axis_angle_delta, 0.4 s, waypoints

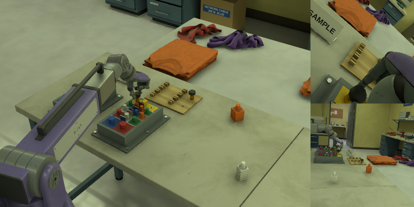R 605 425 99, 0 0 -100, 93 37 0, 8, tips 14 28 123, 16 68 123, 6 35 80, -8 30 75, -17 31 65. Base. Camera -58 -935 1115, 39 72 -58, 87 -50 -3

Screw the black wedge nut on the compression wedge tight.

position: 0.0 0.0 0.0; rotation: -0.44 0.74 -0.51 0.1; gripper: 1.5; thumb: -0.2 -0.4 -0.1; index: 0.2 0.4 0.0; middle: 0.0 0.0 0.0; ring: 0.0 0.0 0.0; little: 0.0 0.0 0.0
